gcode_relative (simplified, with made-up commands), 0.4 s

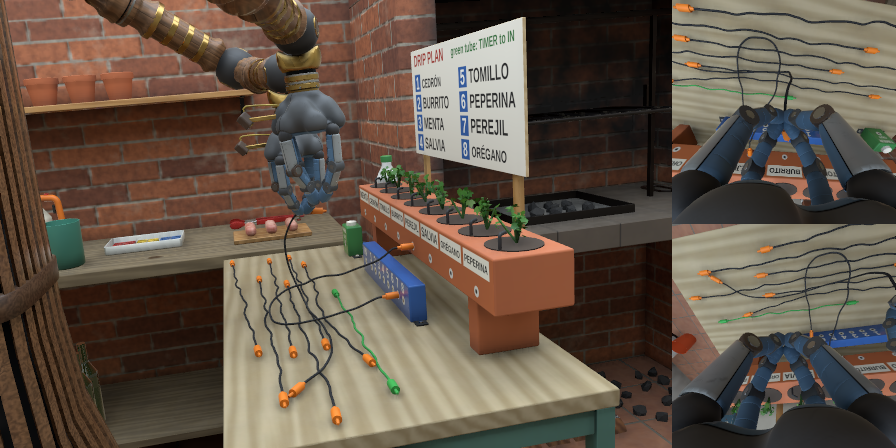R 543 -207 275, 4 -1 -100, 80 60 3, 3, tips 0 -10 180, 10 2 181, -1 12 179, -14 0 178. L 535 0 217, 5 1 -100, -79 61 -3, 2, tips 0 11 177, 10 1 176, 2 -10 176, -10 1 176. Base. Camera 402 -1271 434, 15 97 -20, 98 -17 -9

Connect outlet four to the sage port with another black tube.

T1 G91 G1 X1.3 Y0.1 Z0.4 A0.0 B0.0 C0.0 S0.0
T1 M100 (index) 1.1 1.1 -0.6
T2 G91 G1 X1.0 Y-0.2 Z-0.3 A0.0 B0.0 C0.0 S0.0
T2 M100 (thumb) 0.0 8.1 5.4
T2 M100 (index) 11.1 -0.1 9.1
T2 M100 (middle) 0.0 -11.1 9.2
T2 M100 (ring) -11.2 0.1 9.1
